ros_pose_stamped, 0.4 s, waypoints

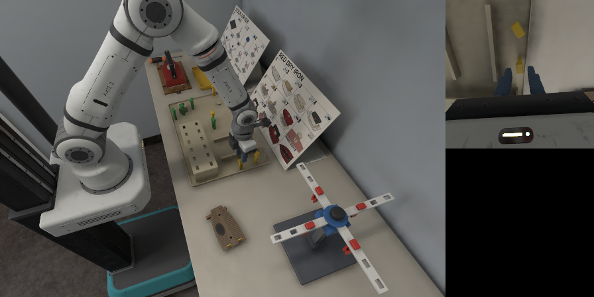R 512 -26 92, -1 0 -100, 15 -99 0, 28. Base. Camera 305 -519 811, 16 60 -78, 95 -31 -4
pose: {position: {x: 0.5116, y: -0.0261, z: 0.0918}, orientation: {x: -0.997, y: -0.077, z: 0.003, w: 0.002}}
gripper: {position: 0.0278}
base: {forward: 0.0000, left: 0.0000, turn_left: 0.000}

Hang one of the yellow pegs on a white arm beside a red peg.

pose: {position: {x: 0.5123, y: -0.0259, z: 0.0731}, orientation: {x: -0.997, y: -0.077, z: 0.003, w: 0.002}}
base: {forward: -0.0001, left: 0.0000, turn_left: 0.000}
